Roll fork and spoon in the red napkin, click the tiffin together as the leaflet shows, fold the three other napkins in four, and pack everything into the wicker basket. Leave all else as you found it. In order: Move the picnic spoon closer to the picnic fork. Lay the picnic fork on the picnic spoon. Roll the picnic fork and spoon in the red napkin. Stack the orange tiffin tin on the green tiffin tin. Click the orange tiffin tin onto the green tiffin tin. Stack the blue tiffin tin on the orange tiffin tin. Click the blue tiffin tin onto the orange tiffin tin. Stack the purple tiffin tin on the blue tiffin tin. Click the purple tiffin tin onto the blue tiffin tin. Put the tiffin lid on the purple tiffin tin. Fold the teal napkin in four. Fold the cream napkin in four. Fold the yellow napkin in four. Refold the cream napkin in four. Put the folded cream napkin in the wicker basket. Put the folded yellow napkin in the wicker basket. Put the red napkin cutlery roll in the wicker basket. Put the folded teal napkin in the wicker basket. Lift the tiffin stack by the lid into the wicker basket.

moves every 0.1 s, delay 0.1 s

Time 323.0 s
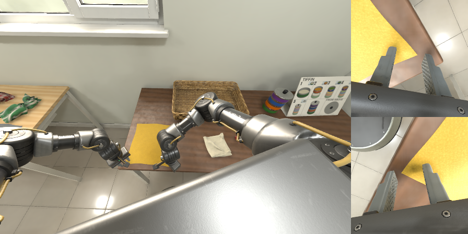C554 R493696300498600502434497575038e536599335 L421696304502600501425502434038e379584284

R500502500 L500502500
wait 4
L500499500
hold
L500499500
hold
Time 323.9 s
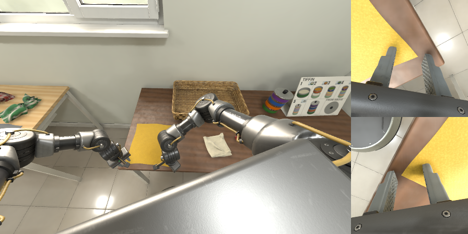C554 R493697300498600502434497575038e536600334 L422696304502600501425502434038e379585283

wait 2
L500501500
R500501500
R500502500 L500502500
R501503500 L500503500
R500503500
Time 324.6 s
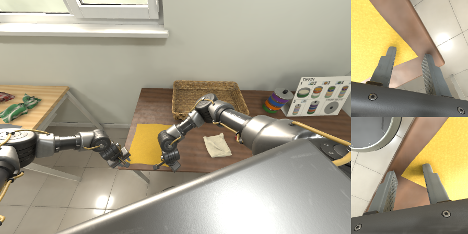C554 R493697300498600502434497575038e536601334 L421697305502600501425502434038e379585283

L500503499
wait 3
L500502500
R500502500500500500500
hold
hold
R500502501500500500496 L501502500500501500496
R499502502 L502502501
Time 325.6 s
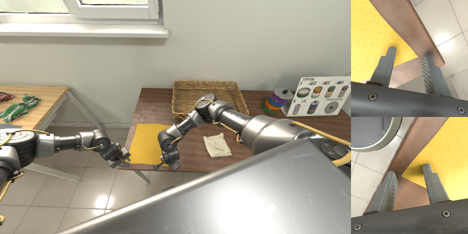C554 R492697300498600502434497575038e536601334 L421697305502600502425503434038e379586283

R498502503 L503502502500500500500
R498502503500500500496 L503502502500500500496
R497502504 L503502503
R497502503500500500496 L503502503500500500496
R498502503 L503502503
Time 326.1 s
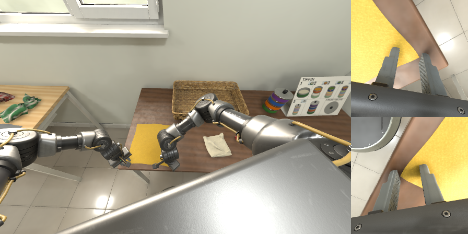C554 R491697301498600502434497575026e536601334 L423697306502600502425503434026e380586284

R498502503500500500496 L502502502500500500496
R497502504 L502502502
R497502503500500500496 L502503503499500500496
R497502503 L503502503
R497503503499500500496 L503502503500500500496
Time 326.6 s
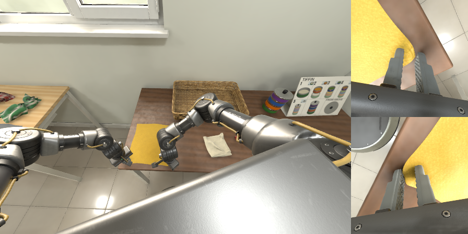C554 R490697302498600503434497575017e535600335 L424697307502600502425503434018e381586285

R498502503
R499502502500500499496 L501503501500500500496
hold
R500503500500500500497 L500503500500500500497
L500502500
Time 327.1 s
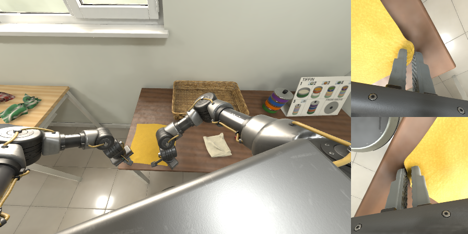C554 R490697303498600502434497575003e535600335 L425697308502600502425503434004e382586286

R500502500500500500497 L499502500500500501497
hold
hold
R501496500500503500505 L499496500500497499500
R501489499501505501500 L499490500501495498500
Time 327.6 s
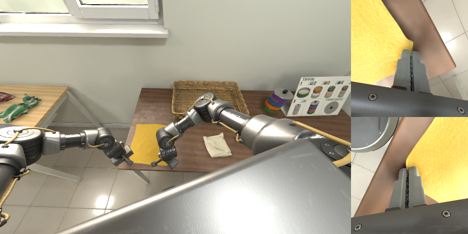C554 R490697303498600503434497575002e535600335 L425697307502600502425503434001e382586286

R500483500503508502500 L499483501503493497505
R500480499504509503500 L500479499504491497500
R500480499504509503500 L500480499503490497500
R500482499504510503500 L500482499503490496500
R500485500504510504500e492488504 L499485500503491496500
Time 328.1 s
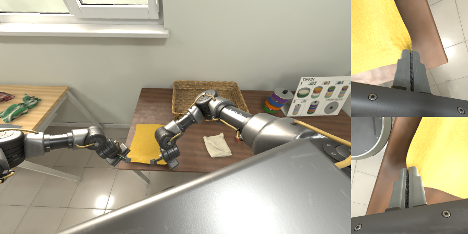C554 R490687303494599509447489584002e535597336 L425687307507599508437511423002e375582282

R500486500504509504500e487483505 L500486500503491495500
R499487499503509504500e484482504 L500487499503491495500
R500488498503509504500e483484501 L500488498503491495500
R501489498504509504500e484487500 L500489499503490495500
R501489499504509504500e482487498 L500489499503490495500
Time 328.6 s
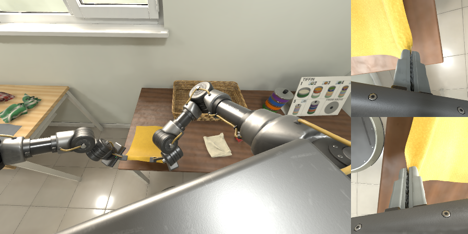C554 R490680302489598517464480591002e529589338 L425680307514598516452520415002e368579275

R500490500504510504500e477484497 L500490499504491496500
R500490500504510504500e474482496 L500490500504491496500
R500489501503509503500e475482493 L501489500503491495500
R500488501503510503500e477485493 L500489500502490495500
R500488501503510504500e476484491 L501488501502490496500
